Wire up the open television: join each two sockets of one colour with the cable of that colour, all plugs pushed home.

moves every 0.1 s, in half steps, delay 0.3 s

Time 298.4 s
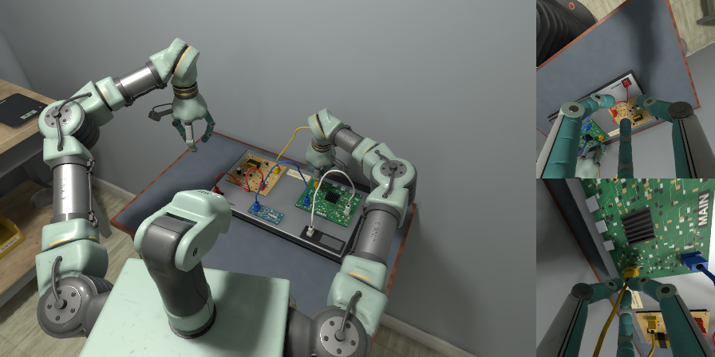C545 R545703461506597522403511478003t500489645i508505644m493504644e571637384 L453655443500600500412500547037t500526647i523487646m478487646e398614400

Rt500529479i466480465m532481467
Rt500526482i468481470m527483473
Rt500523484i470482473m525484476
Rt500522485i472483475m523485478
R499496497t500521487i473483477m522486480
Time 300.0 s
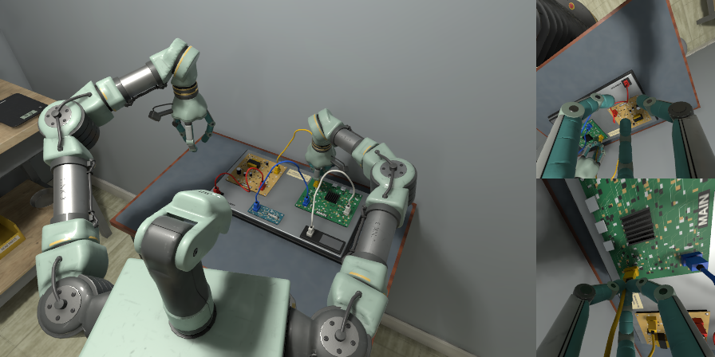C545 R545703461507597521403511478000t500491644i507505645m497503643e571638384 L453655443500600500412500547037t500526647i523487646m478487646e398614400

Ri478487483
R499498497
R499502496t500516491i479487484m516490487
R499508496i479487485
R499512496t500515491i480488485m515490488
R499518496t500514492i481488486
R497522495m514491489
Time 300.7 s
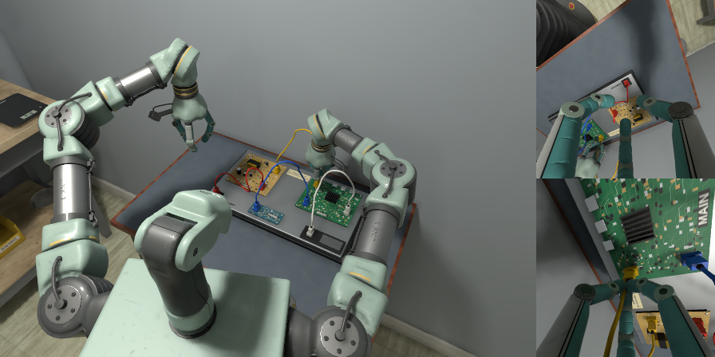C545 R545703461507597522403511478000t500491645i507505645m497503643e570638384 L453655443500600500412500547037t500526647i523487646m478487646e398614400

R498526493i482488487
R498530493
R500530494
R500530494
Rt500511494i484490490m511493492
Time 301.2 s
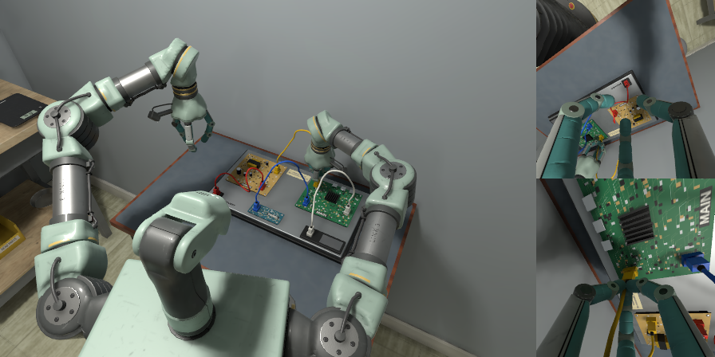C545 R544704461507597523403512478000t500492644i507505645m497503643e571638384 L452655442501600500412500547037t500526647i523487646m478487646e398614401

Rt500507497i489493494m506496496
R502528494t500503499i495496497m501499499
Rt500502500i496497499m499499501
Rt500503499i495497498m501498500
Rt500504499i494496498m502497500
Rt500506498i493496497m504497498
